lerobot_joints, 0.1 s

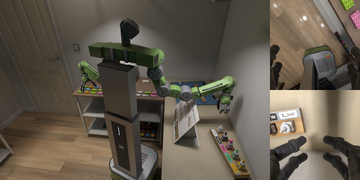R joints 66 22 43 50 116 152 26, 290 -684 191, 1 -3 -100, 91 41 -1, 30, tips 18 -23 146, 18 23 146, -18 23 146, -18 -23 147. L joints 91 -37 91 63 70 -159 142, 77 543 187, 0 0 -100, 96 -30 0, 126, tips 18 74 147, 18 -74 147, -18 -74 147, -18 74 147. Torso joints 730. Base. Camera -908 -643 1061, 71 45 -54, 50 -86 -5
{"right_j1.pos": 66.5, "right_j2.pos": 22.2, "right_j3.pos": 43.2, "right_j4.pos": 50.4, "right_j5.pos": 116.4, "right_j6.pos": 151.6, "right_j7.pos": 25.9, "right_grip.pos": 24, "right_thumb_x.pos": 18.4, "right_thumb_y.pos": -23.1, "right_thumb_z.pos": 146.3, "right_index_x.pos": 18.4, "right_index_y.pos": 22.9, "right_index_z.pos": 146.2, "right_middle_x.pos": -18.4, "right_middle_y.pos": 22.9, "right_middle_z.pos": 146.4, "right_ring_x.pos": -18.4, "right_ring_y.pos": -23.1, "right_ring_z.pos": 146.5, "left_j1.pos": 90.6, "left_j2.pos": -36.6, "left_j3.pos": 90.6, "left_j4.pos": 63.0, "left_j5.pos": 70.0, "left_j6.pos": -159.2, "left_j7.pos": 142.1, "left_grip.pos": 100, "left_thumb_x.pos": 18.4, "left_thumb_y.pos": 74.0, "left_thumb_z.pos": 146.6, "left_index_x.pos": 18.4, "left_index_y.pos": -74.1, "left_index_z.pos": 146.5, "left_middle_x.pos": -18.4, "left_middle_y.pos": -74.1, "left_middle_z.pos": 146.5, "left_ring_x.pos": -18.4, "left_ring_y.pos": 74.1, "left_ring_z.pos": 146.5, "t1.pos": 730.2, "forward.pos": 0.0, "left.pos": 0.0, "turn_left.pos": 0.0}

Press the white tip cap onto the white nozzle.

{"right_j1.pos": 58.8, "right_j2.pos": 22.3, "right_j3.pos": 42.2, "right_j4.pos": 51.4, "right_j5.pos": 115.4, "right_j6.pos": 153.1, "right_j7.pos": 34.9, "right_grip.pos": 24, "right_thumb_x.pos": 18.4, "right_thumb_y.pos": -23.2, "right_thumb_z.pos": 146.2, "right_index_x.pos": 18.4, "right_index_y.pos": 23.0, "right_index_z.pos": 146.1, "right_middle_x.pos": -18.4, "right_middle_y.pos": 23.3, "right_middle_z.pos": 146.4, "right_ring_x.pos": -18.4, "right_ring_y.pos": -23.4, "right_ring_z.pos": 146.6, "left_j1.pos": 90.7, "left_j2.pos": -36.2, "left_j3.pos": 89.9, "left_j4.pos": 63.5, "left_j5.pos": 70.6, "left_j6.pos": -159.8, "left_j7.pos": 142.6, "left_grip.pos": 100, "left_thumb_x.pos": 18.4, "left_thumb_y.pos": 74.0, "left_thumb_z.pos": 146.6, "left_index_x.pos": 18.4, "left_index_y.pos": -74.1, "left_index_z.pos": 146.5, "left_middle_x.pos": -18.4, "left_middle_y.pos": -74.1, "left_middle_z.pos": 146.5, "left_ring_x.pos": -18.4, "left_ring_y.pos": 74.1, "left_ring_z.pos": 146.5, "t1.pos": 730.9, "forward.pos": 0.1, "left.pos": 0.1, "turn_left.pos": 0.0}
